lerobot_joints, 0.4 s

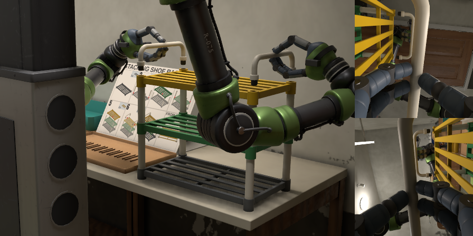R joints 25 12 90 137 -100 116, 496 -194 383, 0 100 3, 0 3 -100, 6, tips 0 -13 144, 12 10 145, -12 10 145. L joints 27 9 94 136 -98 115, 485 194 383, 6 -100 2, 0 2 100, 6, tips 0 13 143, 12 -10 145, -12 -10 146. Torso joints 652. Base. Camera -711 -920 541, 73 64 -22, 66 -75 1
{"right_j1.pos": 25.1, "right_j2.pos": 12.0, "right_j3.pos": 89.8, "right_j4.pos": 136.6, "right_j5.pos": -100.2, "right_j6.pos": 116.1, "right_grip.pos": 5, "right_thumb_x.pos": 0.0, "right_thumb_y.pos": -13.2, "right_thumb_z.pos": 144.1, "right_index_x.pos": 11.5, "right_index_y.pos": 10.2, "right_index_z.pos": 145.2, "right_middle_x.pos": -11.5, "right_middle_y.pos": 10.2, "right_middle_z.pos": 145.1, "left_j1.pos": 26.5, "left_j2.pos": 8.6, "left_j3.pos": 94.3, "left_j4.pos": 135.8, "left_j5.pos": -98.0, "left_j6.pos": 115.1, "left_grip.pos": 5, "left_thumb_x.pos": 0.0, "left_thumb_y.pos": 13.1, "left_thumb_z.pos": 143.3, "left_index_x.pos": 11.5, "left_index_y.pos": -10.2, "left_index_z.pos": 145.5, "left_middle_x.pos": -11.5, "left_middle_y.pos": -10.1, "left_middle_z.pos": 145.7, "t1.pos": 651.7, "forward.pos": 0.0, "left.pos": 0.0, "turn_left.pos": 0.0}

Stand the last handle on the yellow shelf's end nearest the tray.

{"right_j1.pos": 25.1, "right_j2.pos": 11.6, "right_j3.pos": 88.0, "right_j4.pos": 137.6, "right_j5.pos": -101.4, "right_j6.pos": 113.9, "right_grip.pos": 0, "right_thumb_x.pos": 0.0, "right_thumb_y.pos": 14.2, "right_thumb_z.pos": 129.6, "right_index_x.pos": 11.5, "right_index_y.pos": -15.4, "right_index_z.pos": 130.4, "right_middle_x.pos": -11.5, "right_middle_y.pos": -16.4, "right_middle_z.pos": 129.4, "left_j1.pos": 26.3, "left_j2.pos": 8.9, "left_j3.pos": 92.7, "left_j4.pos": 135.7, "left_j5.pos": -99.5, "left_j6.pos": 113.6, "left_grip.pos": 0, "left_thumb_x.pos": 0.0, "left_thumb_y.pos": -15.9, "left_thumb_z.pos": 126.2, "left_index_x.pos": 11.5, "left_index_y.pos": 14.8, "left_index_z.pos": 131.5, "left_middle_x.pos": -11.5, "left_middle_y.pos": 15.8, "left_middle_z.pos": 131.7, "t1.pos": 651.7, "forward.pos": 0.0, "left.pos": 0.0, "turn_left.pos": 0.0}
